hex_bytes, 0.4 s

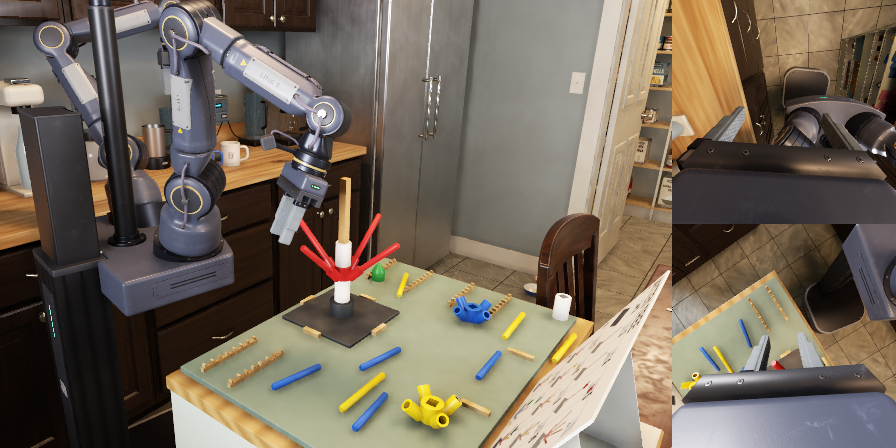R -91 344 921, -37 92 -15, -40 -2 92, 40. L -458 173 1608, 0 100 0, 66 0 -75, 110. Base. Camera 580, 1 33 94, 100 -2 0

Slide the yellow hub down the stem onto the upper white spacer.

7C26328A86AF78BB5CA318028067FF800800800000800800800
